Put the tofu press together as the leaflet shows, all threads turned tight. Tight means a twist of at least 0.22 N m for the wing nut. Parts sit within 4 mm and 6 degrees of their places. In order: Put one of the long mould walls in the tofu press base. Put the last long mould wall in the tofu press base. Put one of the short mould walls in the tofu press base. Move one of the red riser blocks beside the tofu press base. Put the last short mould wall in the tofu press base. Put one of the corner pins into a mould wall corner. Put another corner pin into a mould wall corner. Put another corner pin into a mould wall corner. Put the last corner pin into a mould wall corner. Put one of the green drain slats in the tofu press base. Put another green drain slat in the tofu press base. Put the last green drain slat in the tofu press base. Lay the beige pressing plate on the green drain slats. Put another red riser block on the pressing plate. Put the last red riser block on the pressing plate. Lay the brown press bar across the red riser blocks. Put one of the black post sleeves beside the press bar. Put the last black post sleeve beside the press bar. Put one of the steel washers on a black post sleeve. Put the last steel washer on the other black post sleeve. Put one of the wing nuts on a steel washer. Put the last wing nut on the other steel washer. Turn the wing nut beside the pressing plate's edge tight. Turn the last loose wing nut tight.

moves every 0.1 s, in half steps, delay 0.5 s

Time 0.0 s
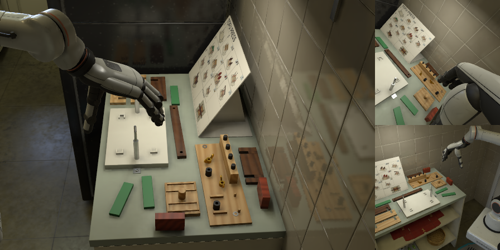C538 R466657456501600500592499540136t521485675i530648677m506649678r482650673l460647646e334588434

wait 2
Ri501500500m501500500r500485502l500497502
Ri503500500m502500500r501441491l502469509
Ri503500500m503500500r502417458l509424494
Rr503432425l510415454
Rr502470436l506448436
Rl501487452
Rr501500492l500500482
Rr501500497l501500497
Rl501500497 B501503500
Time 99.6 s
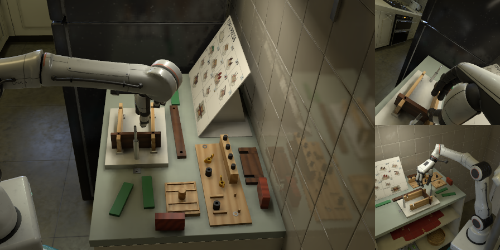C538 R474695511489599512489487598030t522541676i534593678m509593678r486557593l469555585e387632457

hold
Rt500494502i500508503m499495497
Rt499477503i497527504m498478480
Rt500461502i493542502m499468452
Rt501458498i493543496m501476444
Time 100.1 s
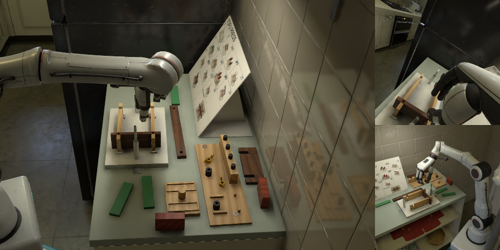C538 R474691511489599512488487598030t522541676i534593678m509593678r486557593l469555585e387632457

Rt501467496i492527494m502493458
Rt500481496i494512496m501500479
hold
Rm500501494
hold
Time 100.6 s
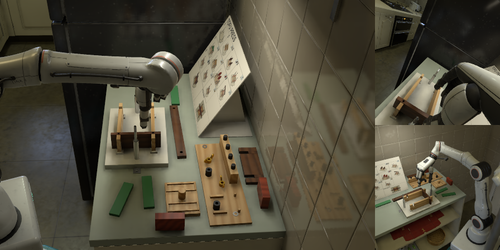C538 R474691511489599512488487598065t521510680i529630682m507562640r486557593l469555585e388632457

R502500498500502498500t500503501i500497501
R518504488500502494500t500508502i500492502
R538508476500502490500t500511501i500489501
R560514464500504484500t500512500i500489500
R576520456500506478500t500510500i500489500
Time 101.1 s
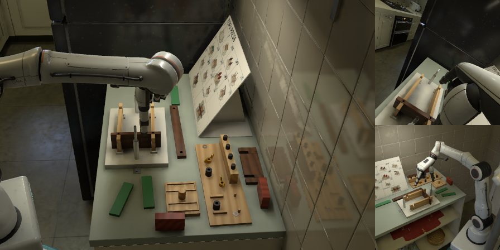C538 R474691511489599512488487598099t521484675i522648676m509561607r486557593l469555585e388632457

R586522451500506476500t500511500i500488500
R588524449498506474500t500506500i500494500
R588524449498506474500t500504500i500496500
R588522451498506474500t499500500
R590524449498506474500t500506500i500493500m500500498r500500499l501500499
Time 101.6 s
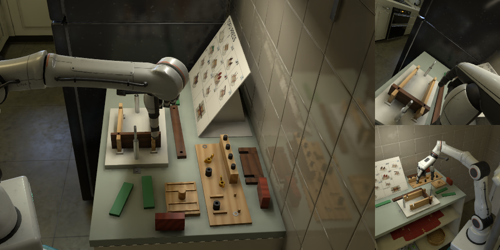C538 R487695505500599512490488599076t522499677i522632678m509562605r486557593l469555585e392633456

R588522451498506472500t500502500i500499500m500501500r500500501l501500500
R588524451498506472500t500504500i500497500r499500500
R588524451496506472500t500499500i500503500m500500501r500500501
R588524451496506472500t500499500
R588522451496508472500t500499500
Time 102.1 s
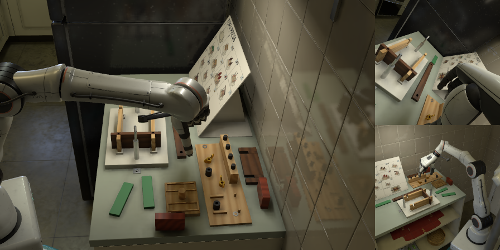C538 R513701491522597511493491599064t521507677i522623678m509562605r486557593l470555584e403638453

R590524449496508472500
R590524451496506474500
R588524453496506474500
R578522458496506474500
R558522468498504480500
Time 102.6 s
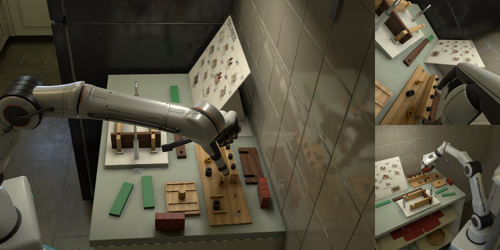C538 R536707479542591507496494600063t521509677i522623678m509562605r486557594l470555585e412643450

R534520480498504486500
R516512492
hold
R498498500
hold
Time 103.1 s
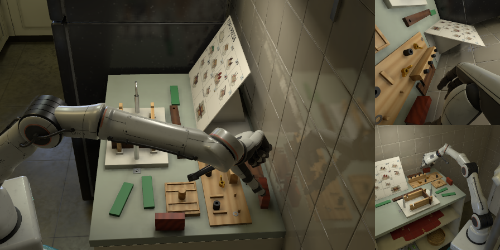C538 R561714466560580502500497600063t521509677i522624678m509562605r486557594l470555585e423653446

hold
hold
R498496502
R498496504
hold
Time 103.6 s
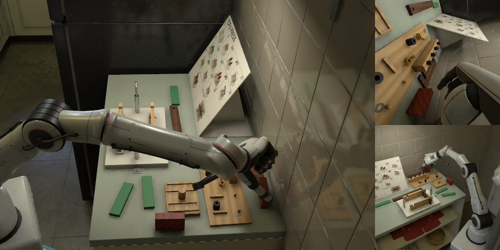C538 R564716464563577501502498600063t521509677i522624678m509562605r486557594l470555585e425655445

hold
hold
R494508498498496500500
R492520498498494500500
R494526498
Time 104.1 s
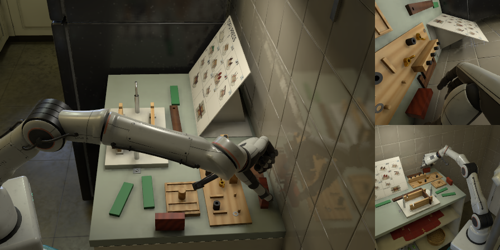C538 R564716465563577501502498600063t521509677i522624678m509562605r486557594l470555585e425655445

R496524500
R498522500
R498518500
R498510500
hold
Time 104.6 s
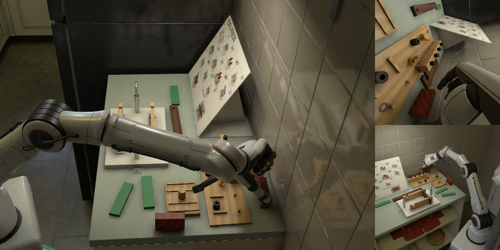C538 R564719465563577502499499600063t521509677i522624678m509562605r486557594l470555585e425656445

hold
Rt500502500i500497500
Rt500508500i500492500
Rt500512500i500488500
Rt500511500i500495500
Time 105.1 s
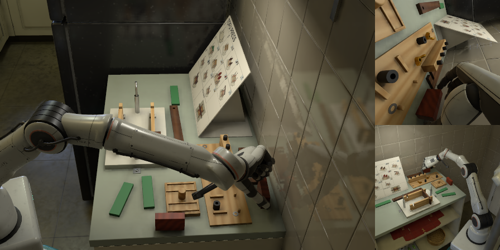C538 R564724464563577502499499600063t521509677i522624678m509562605r486557594l470555585e426656444

Rt500498500i500495500
Rt500503500i500494500m500500499r500500499l500500499
Rt500509499i500488499m500500496r500500496l500500497
Rt501518498i501485498m500500495l501500496
Rm500500495r500500496l501501496
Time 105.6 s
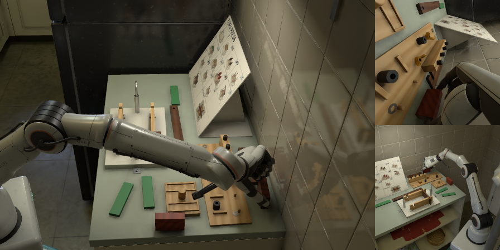C538 R564724464563577502499499600050t521517677i522615678m509562605r486557594l470555585e426656444

Rt501519498i502483498m500500496r500500496l501501496
Rt500518498m500500496r500500496l501501496
Rm500500496r499501496l500501497
Rm500500496r499501496l500501497
R496494500m500500496r500501496l500501497
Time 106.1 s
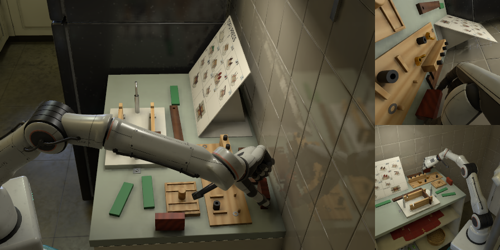C538 R564724464563577502499499600049t522517677i521613678m509562601r486557590l470555581e426656444

R496482502m500500496r500501496l500501497
R494468502m500501496
R478458510r499502498l500501498
R458448520
R440436528
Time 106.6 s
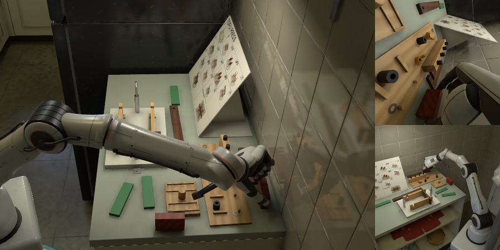C538 R564724464563577502499499600048t521518676i522613678m509562594r486558584l470557576e426656444

R428432532t502517498i501482498m500501499r500502499
R422432534
R420438536
R414456539
R406476541
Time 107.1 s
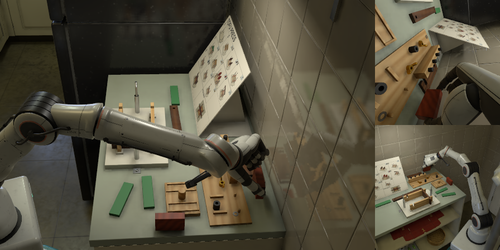C538 R558714467564577502499499600049t521518676i522613678m509563590r486560580l469559572e421651446

R406504541
R410530541
R416552537
R420560536
R424562534
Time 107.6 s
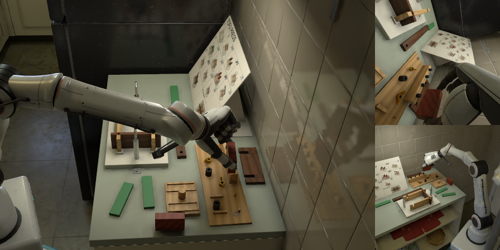C538 R536699477564577502499499600050t522518676i521613678m509564589r486561579l469559572e399636450

R432560530t500517498
R454552518
R478540508
R492522502
R498508500
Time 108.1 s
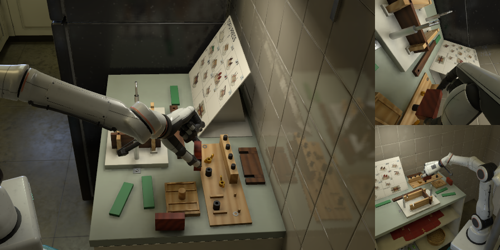C538 R513710487564577501499499600050t522518676i521613678m509564589r486561579l469559572e378630453

hold
hold
hold
hold
hold
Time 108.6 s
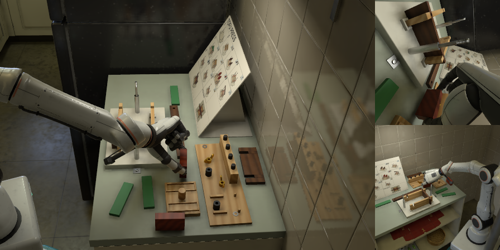C538 R504721491564577502499499600050t522518676i521613678m509564589r486561579l469559572e372629454

R500500498
hold
hold
hold
R498504500500502498500
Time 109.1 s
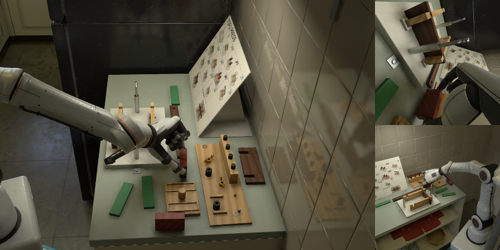C538 R504721491563577502499499600050t522518676i521613678m509564589r486561579l469559572e373629454

R498508500500502496500
R498510502
R500508500500500496500
R500506500
R498502500
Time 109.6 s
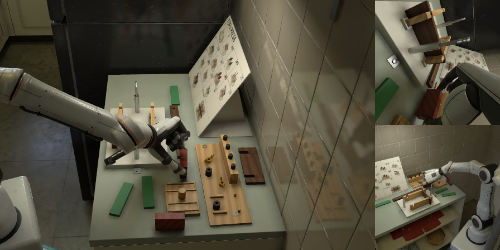C538 R505722491563577502499499600050t522518676i521613678m509564589r486561579l469559572e373629454

hold
hold
Rt500513499i501487499
Rt500504500i500496500
Rt500499500i500501500
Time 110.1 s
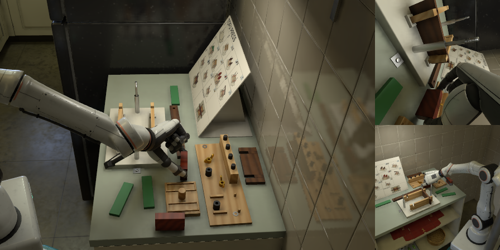C538 R505724491566576501500499600050t521518676i521613678m509564589r486561579l469559572e373629454

Rt500499500i500501500
Rt500498500i500502500
Rt500498500i500502500
Rt501495500i501506500m500499503r500499502l500499502
Rt500494500i500507500m500499508
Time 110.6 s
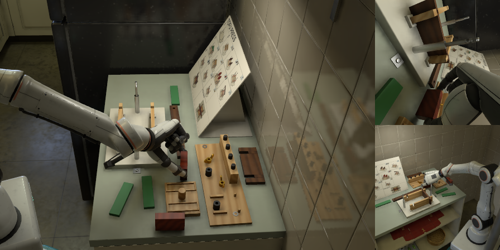C538 R505724491565576501500499600051t521517676i521614678m509564589r486561579l469559572e373629454

Rt500496500m500499508r500497508l501498507
Rm500500509r500498505l501498505
Ri500501500m500499508r500496506l501497505
Rm500499507r500498505l501498504
hold
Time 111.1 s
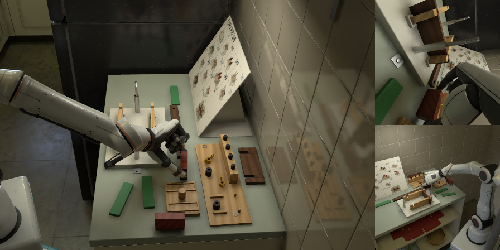C538 R505724491565576501500499600058t521512676i521619678m509563591r486560581l469558573e373629454

Rr500500503l501500503
Rr500501502
R498494498t500504500i500497500r500501503l500501502
R494474498t500509500i500492500
R490450496t500513500i500488500
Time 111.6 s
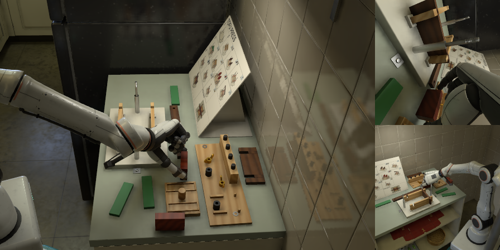C538 R505724491565576501500499600062t521509676i521623678m509562605r486556591l470554582e373629454

R490424496t500512500i500489500
R500408496t500504500i500496500r500500499
R526404498500500502500t500498500i500499500r499500500
R554414500t500498500i500499500
R582432504500500504500t501505500i501493500m500500499r500500499l500500499
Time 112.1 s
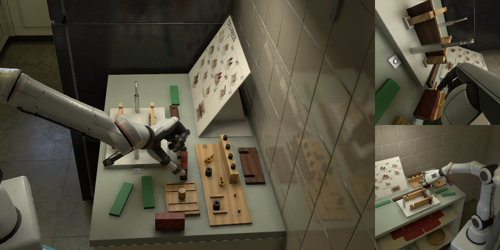C538 R504721491566575501500498600053t521515676i521617678m509562605r486557594l470555584e372629454

R596454511500498504500t500502500i500498500m500500501r501500500l501500500
R604466513t500505500i500496500m500501500
R604474511500498500500t500501500i500502500m500500501r500500501
R606478511502498502500
R606488513i500502500
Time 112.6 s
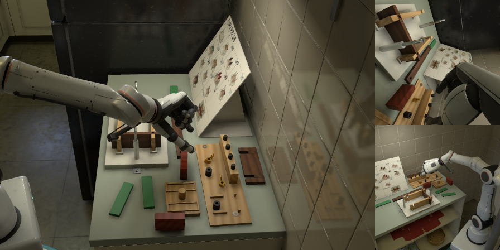C538 R511697491565576501500499600043t521521676i521610678m509562605r485557594l470555584e370628454

R598516515502500502500
R584548515502498502500
R564580512502496502500
R542594510502498502500
R530598510
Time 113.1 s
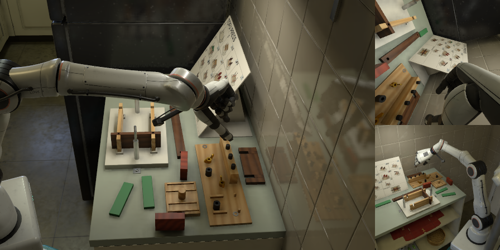C538 R539690494560580502498499600038t522525676i522608678m509562606r486557594l470555584e398636455

R522594508502498500500
R514576504
R508554502
R502524502
R498506502
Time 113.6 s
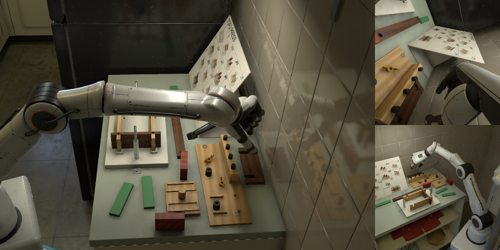C538 R557708497556583504497498600038t522525676i522608678m509562606r486557594l470555584e422652456

hold
hold
R496512498498498500500
R494524496498496500500
R496526498
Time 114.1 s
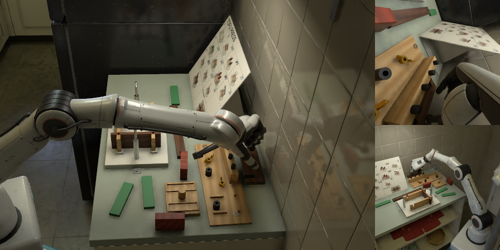C538 R561723499556583505496497600038t522525677i522608678m509562606r486557594l470555584e427657457

R498516500
R498510500
R498508500500500500500
Rt502499501
R500506500t503499501
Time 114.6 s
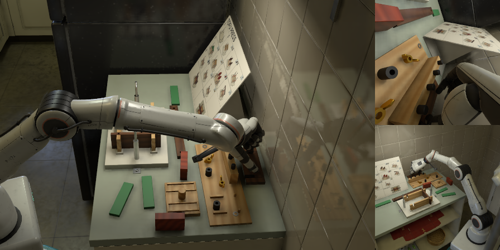C538 R560727498556583505494498600038t522525677i522608678m509562606r486557594l470555584e428657457

hold
hold
R500504498t504499500
hold
hold
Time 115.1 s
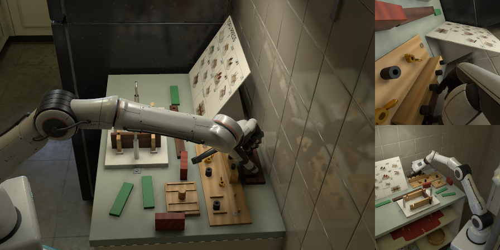C538 R560728498557582504494499600038t519525677i521608678m509562606r486557594l470555584e427657457

R498504500t504498500
hold
R498504496t505498500
R498504480502498500500
R500504462
